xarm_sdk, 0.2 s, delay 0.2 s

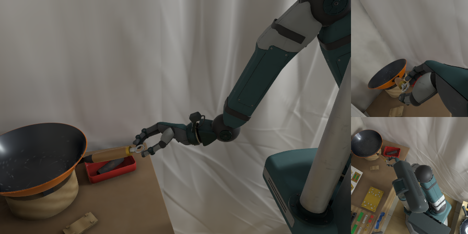R 172 541 1005, -38 84 -39, 92 39 -5, 36, tips 15 21 125, 24 72 125, 7 72 125. Base. Camera -425 505 1468, 85 -8 -52, -9 -100 1
arm.set_servo_cartesian([171.8, 541.3, 1004.9, -172.3, -67.1, 105.9])
arm.set_gripper_position(315)
arm.move_thumb(15.3, 21.2, 124.7)
arm.move_index(24.2, 71.8, 125.2)
arm.move_middle(6.7, 71.8, 124.8)
base.move(0.0, 0.0, 0.0)

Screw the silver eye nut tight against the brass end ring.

arm.set_servo_cartesian([170.7, 542.2, 1007.4, -214.7, -26.0, 157.0])
arm.set_gripper_position(314)
arm.move_thumb(15.3, 21.2, 124.8)
arm.move_index(24.2, 71.9, 125.2)
arm.move_middle(6.7, 71.9, 124.8)
base.move(0.1, 0.0, 0.0)
